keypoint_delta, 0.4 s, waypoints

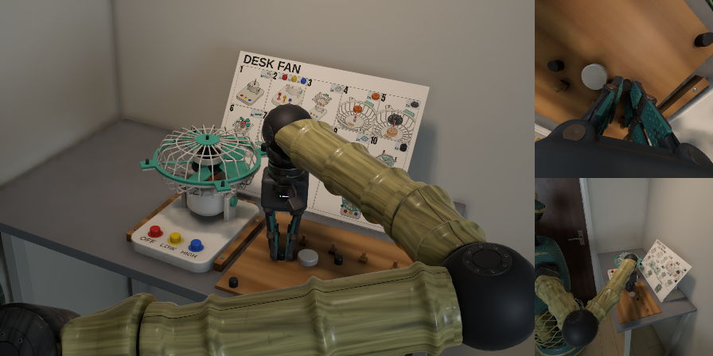R 53 691 995, 0 100 -1, -100 0 8, 15. Camera 1543, 2 49 87, 100 -4 0

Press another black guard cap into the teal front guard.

R494358509493499501508499499
